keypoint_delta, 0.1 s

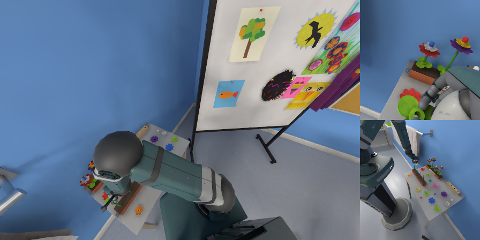R -375 783 122, -11 93 -35, -80 12 58, 7, tips 18 31 107, 18 61 108, 7 44 65. Base. Camera 962, 0 74 67, 100 0 0

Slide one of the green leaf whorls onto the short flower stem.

R502506484502504509511502500t500502498i501496498m500500501 B500500500
